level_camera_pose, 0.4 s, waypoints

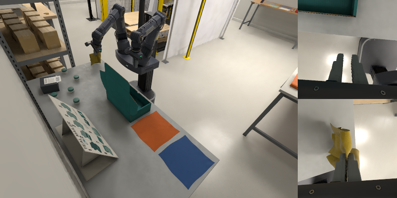R -424 760 1345, -29 91 31, -61 -42 67, 2. L -38 662 1047, 0 100 0, -67 0 74, 14. Base. Camera 885, 7 69 72, 99 -10 0
R394690586471591531439458567002 L491666512500600500433500574014 B500500500

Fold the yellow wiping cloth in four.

R394691586471590532439457567000
